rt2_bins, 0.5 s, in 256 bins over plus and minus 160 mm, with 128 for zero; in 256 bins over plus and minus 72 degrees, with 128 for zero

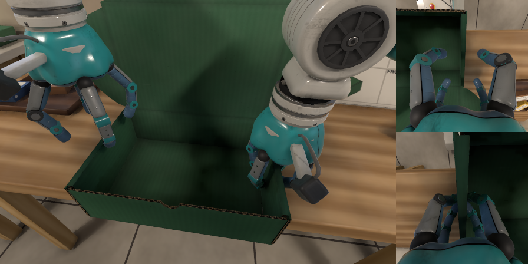R 350 -77 796, 1 1 -100, 73 68 1, 11, tips 0 -12 123, 12 0 123, 0 13 122, -12 0 122. L 358 180 876, 0 2 -100, -70 72 2, 75, tips 0 45 123, 44 0 123, 0 -44 123, -44 0 123. Base. Head 7 42. Camera 160 10 1051, 74 9 -67, 12 -99 0

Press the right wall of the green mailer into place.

0 149 111 128 128 128 122 255 128 128 128 128 128 128 128 128 128 128 128 128 128 128 128 128 128 128 103 128 128 128 128 128 128 128 128 128 128 128 128 128 128 128 128 128
